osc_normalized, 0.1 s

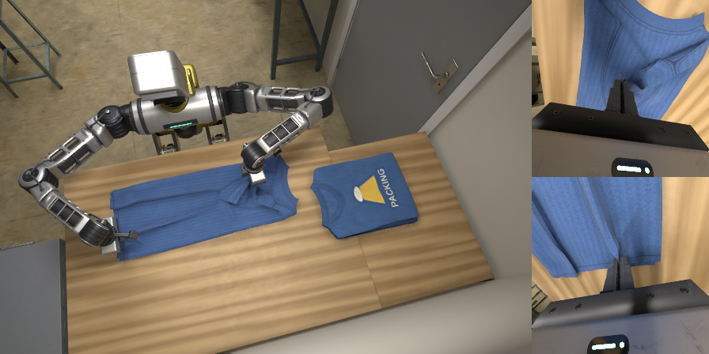R 423 -279 52, -15 0 -99, 99 0 -15, 2. L 323 214 94, -7 3 -100, 100 7 -7, 3. Base. Camera 770 114 1223, -36 11 -93, 24 97 3

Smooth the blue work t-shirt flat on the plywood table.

[-0.005, -0.003, -0.020, -0.001, 0.009, 0.001, 0.97, -0.022, -0.002, -0.045, -0.013, 0.015, 0.013, 1.00, 0.000, 0.000, 0.000]
